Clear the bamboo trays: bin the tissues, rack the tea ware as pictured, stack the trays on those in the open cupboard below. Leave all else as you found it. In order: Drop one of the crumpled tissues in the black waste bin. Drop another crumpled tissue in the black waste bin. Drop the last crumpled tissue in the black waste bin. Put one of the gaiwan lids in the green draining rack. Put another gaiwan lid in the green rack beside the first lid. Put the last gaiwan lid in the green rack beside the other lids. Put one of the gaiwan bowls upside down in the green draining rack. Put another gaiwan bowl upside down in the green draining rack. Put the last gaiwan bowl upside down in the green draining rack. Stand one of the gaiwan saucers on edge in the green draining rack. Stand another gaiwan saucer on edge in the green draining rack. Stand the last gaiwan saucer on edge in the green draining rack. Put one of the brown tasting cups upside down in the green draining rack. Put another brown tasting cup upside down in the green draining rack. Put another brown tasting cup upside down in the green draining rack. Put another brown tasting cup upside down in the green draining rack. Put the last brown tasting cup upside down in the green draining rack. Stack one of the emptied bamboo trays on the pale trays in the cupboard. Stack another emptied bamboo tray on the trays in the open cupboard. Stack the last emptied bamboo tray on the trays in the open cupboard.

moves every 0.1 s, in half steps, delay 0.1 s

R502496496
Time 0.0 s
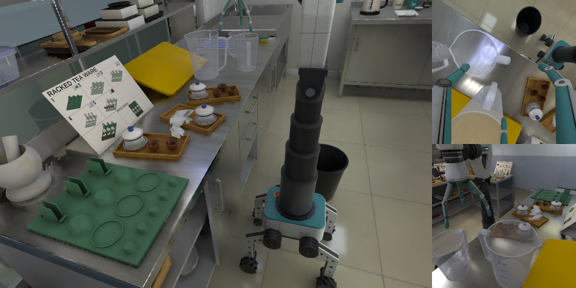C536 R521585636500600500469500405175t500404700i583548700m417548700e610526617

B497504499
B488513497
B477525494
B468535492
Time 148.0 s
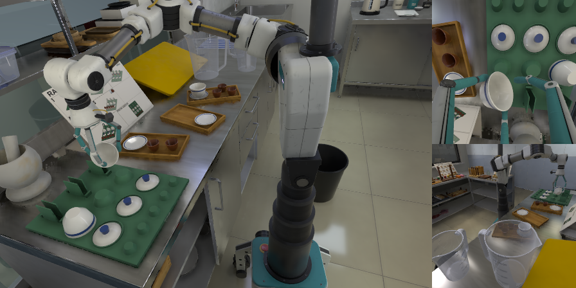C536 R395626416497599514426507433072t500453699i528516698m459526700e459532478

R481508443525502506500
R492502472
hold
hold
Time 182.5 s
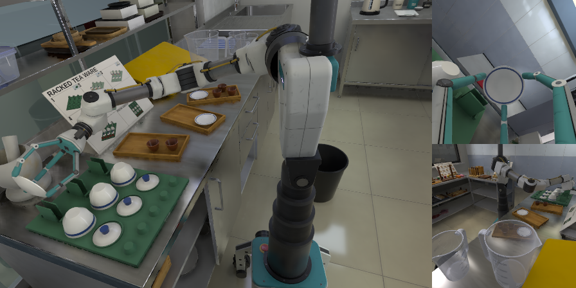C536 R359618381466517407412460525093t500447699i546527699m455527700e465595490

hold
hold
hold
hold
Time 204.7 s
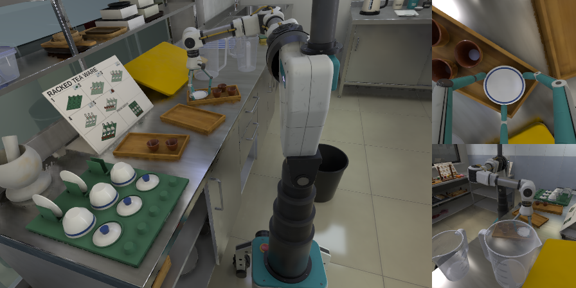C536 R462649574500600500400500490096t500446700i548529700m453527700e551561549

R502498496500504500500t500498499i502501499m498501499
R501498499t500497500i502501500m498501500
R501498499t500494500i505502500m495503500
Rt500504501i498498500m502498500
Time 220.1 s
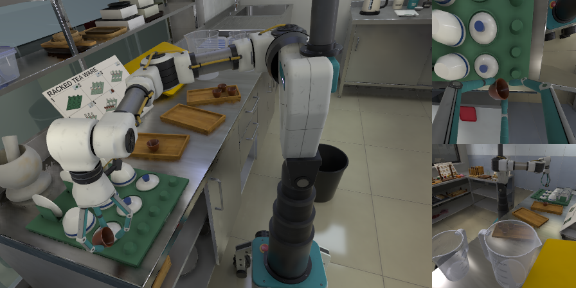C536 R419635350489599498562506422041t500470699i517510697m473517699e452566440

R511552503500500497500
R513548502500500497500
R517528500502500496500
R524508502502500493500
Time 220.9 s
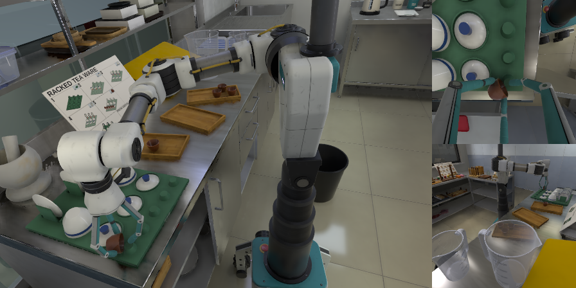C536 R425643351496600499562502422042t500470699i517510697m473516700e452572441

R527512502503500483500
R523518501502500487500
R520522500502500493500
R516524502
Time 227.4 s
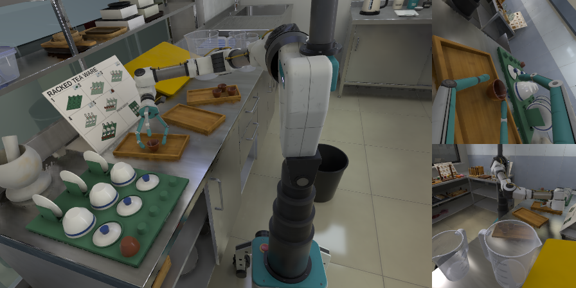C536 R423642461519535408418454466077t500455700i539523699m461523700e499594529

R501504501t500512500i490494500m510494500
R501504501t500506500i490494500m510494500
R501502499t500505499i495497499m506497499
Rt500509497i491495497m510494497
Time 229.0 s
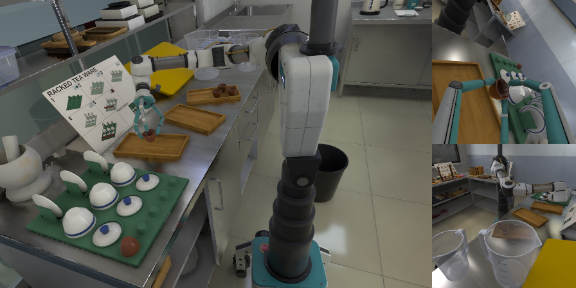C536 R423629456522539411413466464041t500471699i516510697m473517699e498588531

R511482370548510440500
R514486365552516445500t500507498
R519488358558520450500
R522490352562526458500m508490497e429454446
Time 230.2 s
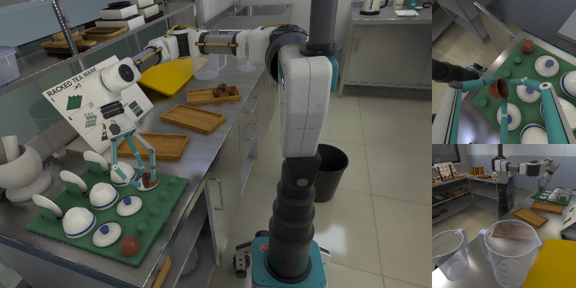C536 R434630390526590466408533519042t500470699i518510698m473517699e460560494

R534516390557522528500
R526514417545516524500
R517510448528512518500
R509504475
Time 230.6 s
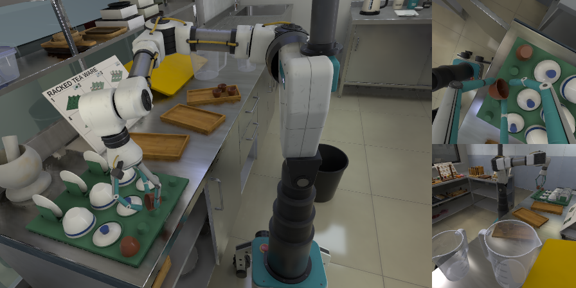C536 R439634373509600497408509539042t500470699i518510698m473516699e452547463

hold
hold
hold
hold
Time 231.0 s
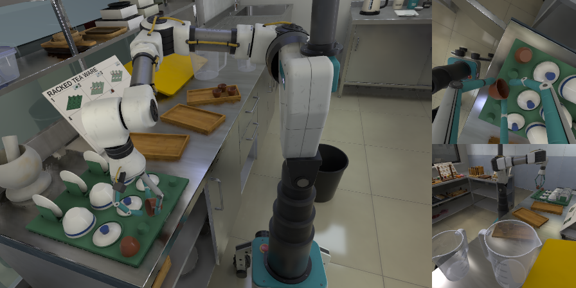C536 R439635370504600503409503542042t500470699i518510698m473516699e452546457

R500518497501500499500
R497538494
R496550493
R495546491503498500500
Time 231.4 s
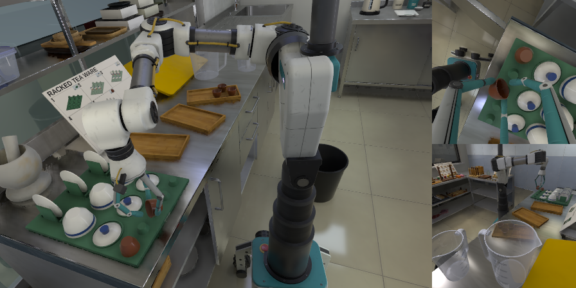C536 R439637370505600503409503542042t500470699i518510698m473516699e452547456

R490526487
R485508484500500503500
R479496481497500503500
R476494481496500507500
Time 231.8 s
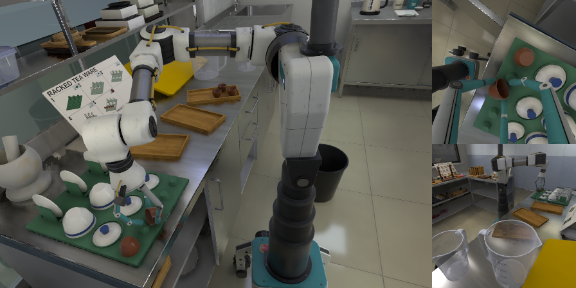C536 R437643368505600504409503541042t500470699i518510698m473516699e451551453

R479498481493500510500e500496497
R479504481491500514500
R482512484491500514500
R483518485493500510500
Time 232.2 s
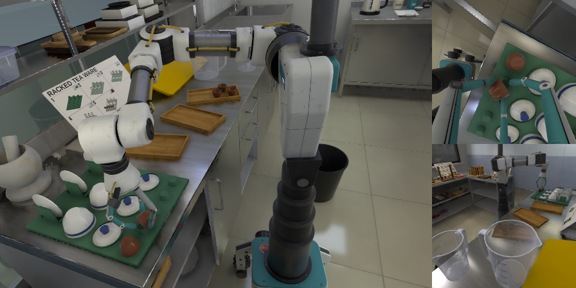C536 R433643365500600501409500541042t500470699i518510698m472516699e451550453

R488524487496500507500
R492526491
R497520494
R499508496500500500500t500505499m505493499
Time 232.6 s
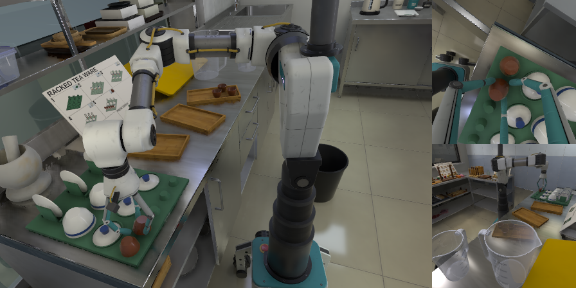C536 R430646363496600498409497541042t500470699i518510698m473516699e451552453

Rt500502500m502498500
Rt500499500m499500500
Rt500498500i501501500m499500500
Rt500498500i502501500m499500500
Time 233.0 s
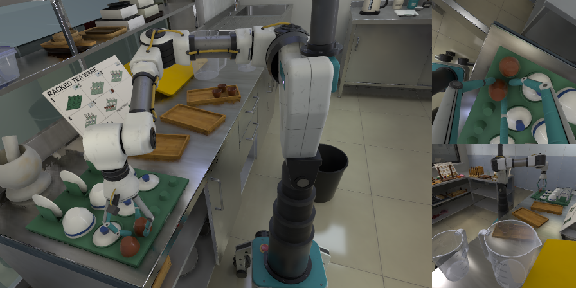C536 R430647363496600498409497541043t500470700i518510698m472517699e451553452

Rt500498500i503502500m498501500
Rt500497500i504502500m497502500
hold
Rt500499500i505503501m499500500
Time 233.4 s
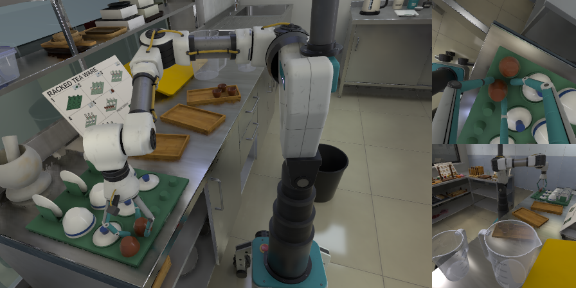C536 R430648363496600498409497541049t500467699i521512698m470518699e451553452

Ri506504501m501499500
Ri506503501
Ri504502501
Rm501499500
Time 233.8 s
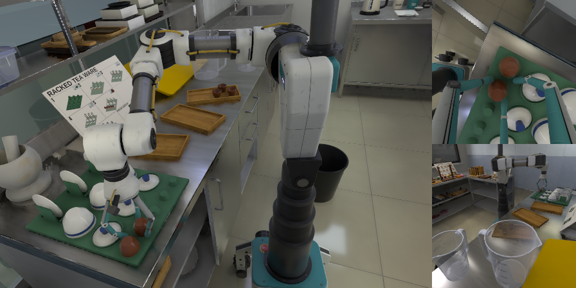C536 R430648363496600498409497541055t500466699i527516699m469518699e451553452

hold
hold
R501474499
R501450501499500501500t500497500i503502500m498501500
R501420516496500498500m497502500
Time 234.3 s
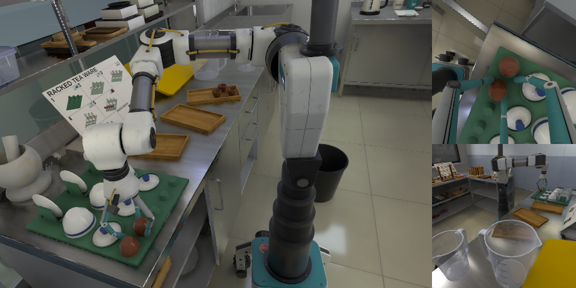C536 R430646363496600498409497541056t500466699i529517700m470517699e451553452

R505412540494500497500t500497500i503502500e509454561
R504424585489498491500e515464611
R504448626483498488500
R505470659479498487500
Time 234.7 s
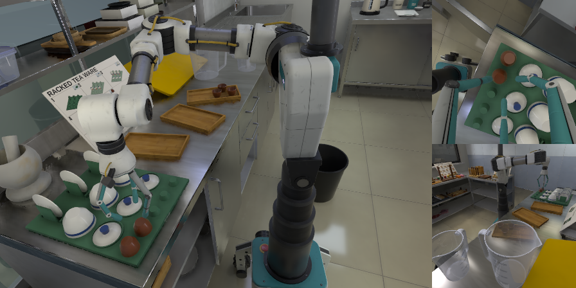C536 R430633371498600493409501541062t500462699i532519700m467519699e452546461

R508480670478498485500
R512484671479498487500e575524691
R516486670479498490500e589526677
R522488667480498491500e604522666
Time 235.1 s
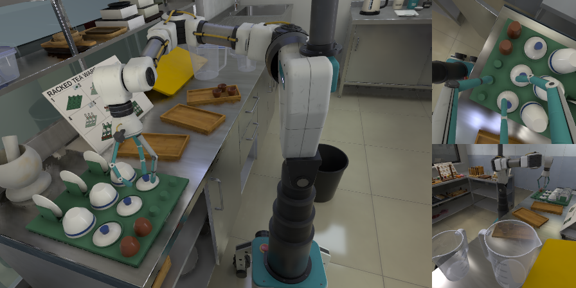C536 R431629398505598480409513539063t500462699i532519700m467519699e461548494

R526490666480498494500e615522653
R530490665483498497500
R533490665483500500500
R539490665483500502500
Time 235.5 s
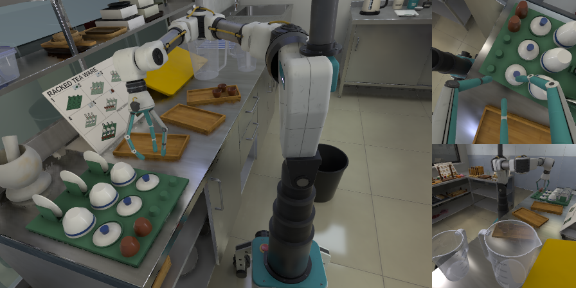C536 R436628426508595469409520536063t500462699i532519700m467519699e479552521

R542490665483502505500
R549492664484502507500
R550492662484502510500e674516575
R556496660486502511500
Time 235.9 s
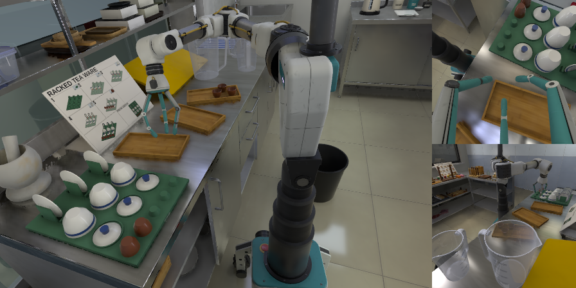C536 R442626453504591459409520535063t500462699i532519700m467519699e506557540

R560496658486504514500
R566496656487506518500
R569496656488506520500
R573498654488508522500
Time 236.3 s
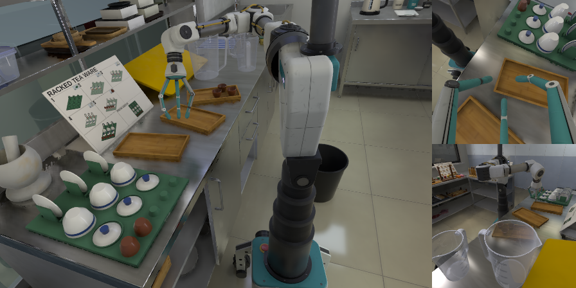C536 R451625480495587450408515536063t500462699i532519700m467519699e537559549

R577500653490508524500e671514488
R582502652490510527500e665518475
R586502648489510529500e652520465
R589502645489510532500e645524455
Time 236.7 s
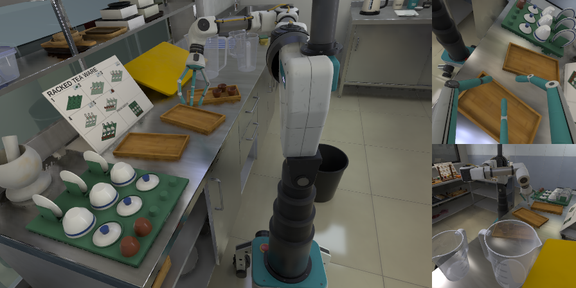C536 R463625506480581445408504540063t500462699i532519700m467519699e566562547

R593504644492512535500e630526453
R596504641494512537500e616532447
R602508638492514538500e602536447
R605510635493514539500e587544447
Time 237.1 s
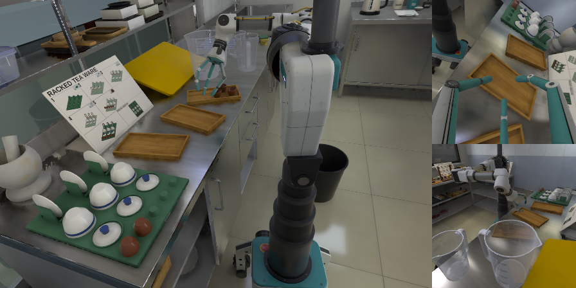C536 R477626530460572443412488546063t500462699i532519700m467519699e590566539

R606510634493516542500e570554449
R609512631495518544500
R609512625496518545500
R604514614496518542500
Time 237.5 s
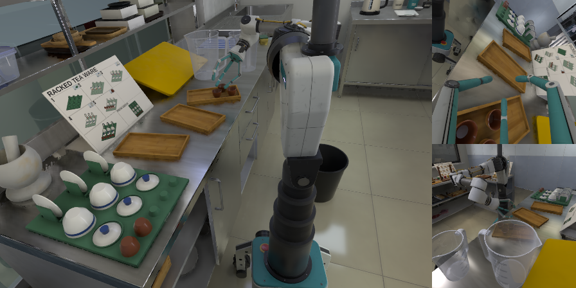C536 R493627553439557445422470555063t500462699i532519700m467519699e603574530

R591512598498516538500
R568510574497512528500
R544504549500508520500
R524502525498504510500
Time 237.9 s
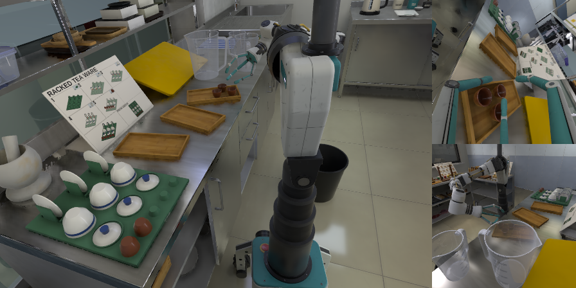C536 R507628570424541450435456562063t500462699i532519700m467519699e607583525

hold
hold
hold
hold
hold
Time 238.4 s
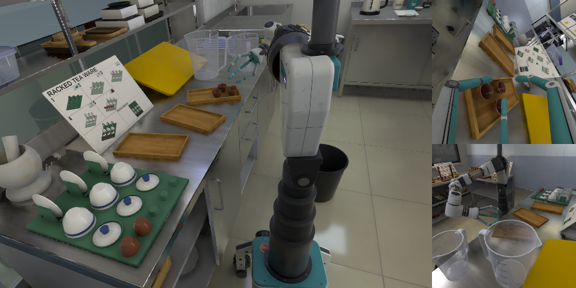C536 R509628572422539451438454563063t500462699i532519700m467519699e606585525

R497496497
R494496497
hold
hold
hold
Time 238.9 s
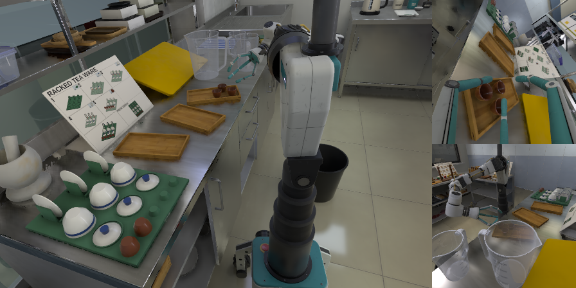C536 R508628572422539451437454563063t500462699i532519700m467519699e606585525

hold
R496518496t500496500i504502500m496502500
R494538494501500501500
R492558491
R490564490
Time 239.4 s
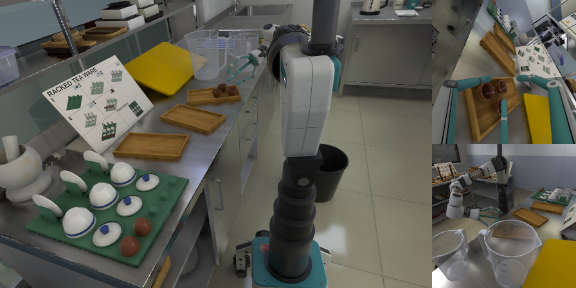C536 R507632572422539451438454563070t500459699i536521700m464521699e606586525

R490558490
R492546491
R492528494
R496514496t500503500i498499500m502499500
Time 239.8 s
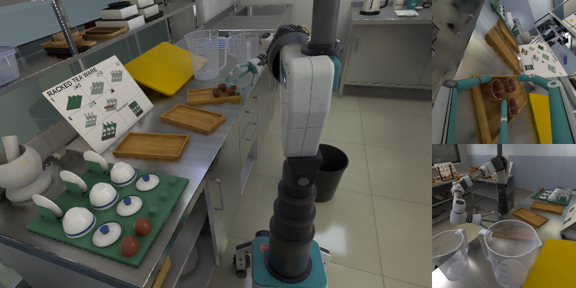C536 R506642571422538451438454563071t500459699i536521700m464521699e604590525

Rt500508500i493496500m507496500
R501502499t500512500i490494500m510494500
R501502499501500499500t500511500i490494500m510494500
R501502499t500503499i496498499m504498499
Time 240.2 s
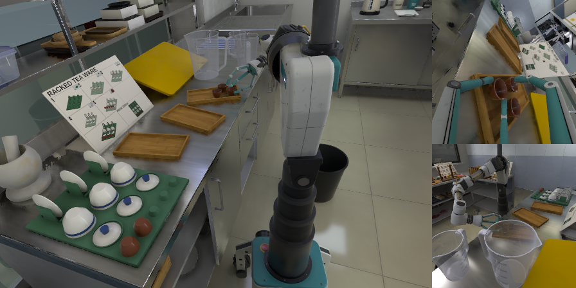C536 R506643571422538451438454563053t500468700i528516700m471517699e603590526

R501500499t500505498i493496498m508494498
Rt500509497i490494496m512490496
Rt500510498i490494497
R500498497t500512498i492495498m512489497
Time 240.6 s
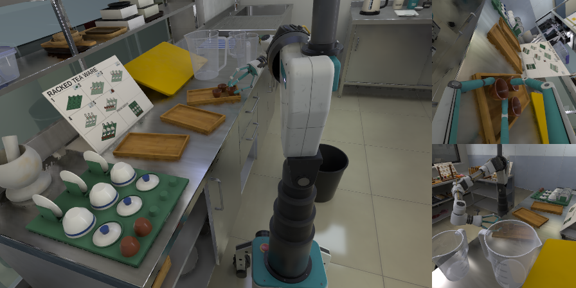C536 R506644571422539451438454563042t500470699i518511697m474518699e603590526

Ri496498500m511488497
Rm511486497
R499486496t500509498i501501500m509486497
R499464496t500508499i502501501m508487498
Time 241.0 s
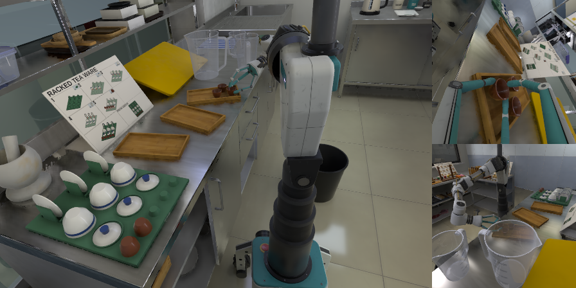C536 R506644571422539451438454563037t500471699i513508696m475519699e603590526

R495436489500498497500i503502501m507487498
R486414471500492494500t500507499m507488498
R467412443502480487500i502501500
R444432407505466479500m508490497
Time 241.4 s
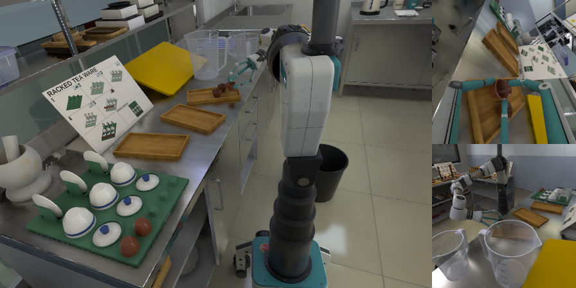C536 R505634568424541450435455561041t500470699i516509697m473517700e605587525

R428456378506454472500i502501500e457454544
R418474362506448469500
R417482355509448469500
R417488352511448471500t500507499m507490498
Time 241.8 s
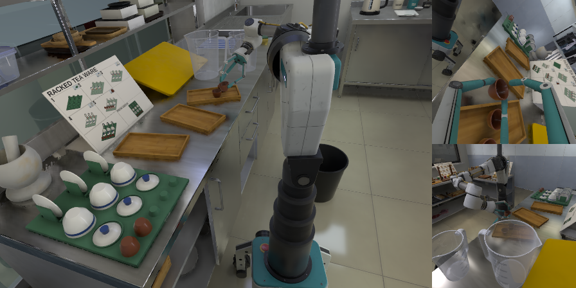C536 R495627548446553435416465541042t500470699i518510697m473517699e602579530

R417488350513450473500e412460556
R418490348515452475500e398464556
R423490347516454479500e391466551
R424492346519454482500e377464548
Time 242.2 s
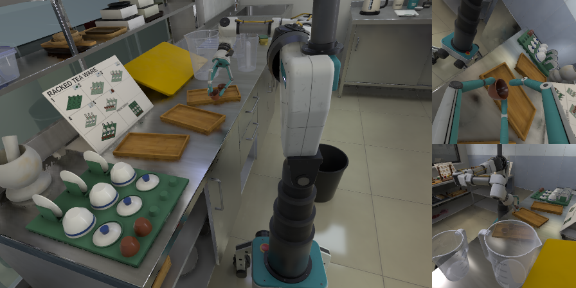C536 R483627523476565428403477512042t500470700i518510697m473517699e588571539

R426492344519456485500e367464544
R427494343520456486500
R430496340521458491500
R433498340523458492500
